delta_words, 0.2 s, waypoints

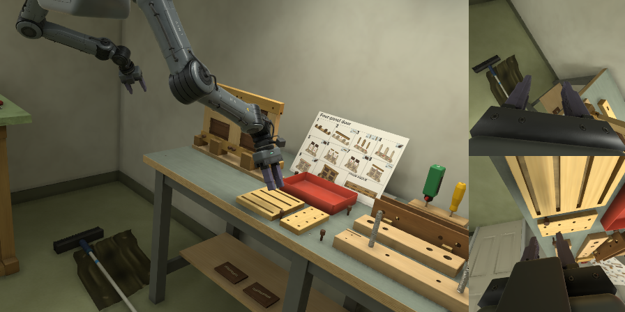R 203 537 1229, 37 85 -37, 70 0 71, 35. L -417 414 1909, 24 79 57, 96 -30 0, 58. Base. Camera 1452, 4 34 94, 99 -12 0

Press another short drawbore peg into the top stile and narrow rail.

R right 2 down 6 near 2 L right 0 B500500500
